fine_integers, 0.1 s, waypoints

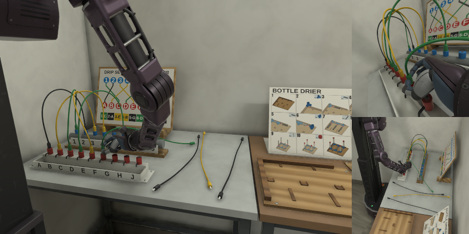R 324 12 72, -44 73 -52, 81 58 13, 3, tips 17 28 90, 17 48 91, 6 38 52, -9 36 47, -18 35 42. Base. Camera -335 -496 420, 92 30 -27, 31 -95 -1
32431,1165,7241,-9297,-19875,-6891,273,1717,2769,8991,1694,4781,9103,574,3821,5244,-874,3646,4670,-1849,3522,4237,0,0,0

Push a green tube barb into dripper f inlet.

32441,1110,7052,-9307,-19830,-6877,46,1652,4060,8393,1830,3576,8414,576,3823,5236,-903,3589,4639,-1794,3442,4313,4,8,-1
